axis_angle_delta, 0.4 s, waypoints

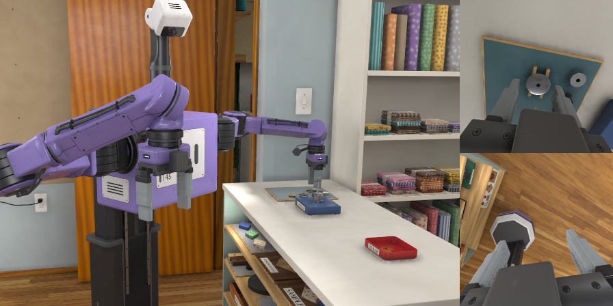R 415 -355 232, 0 0 -100, 0 -100 0, 94. L 157 750 44, 0 0 -100, 75 -66 0, 54. Base. Camera 1087 -1041 506, -59 79 -17, 80 61 1

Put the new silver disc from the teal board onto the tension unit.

right position: 0.0 0.0 0.0
left position: 0.3 -0.2 -1.6
base: 0.0 0.0 0.0
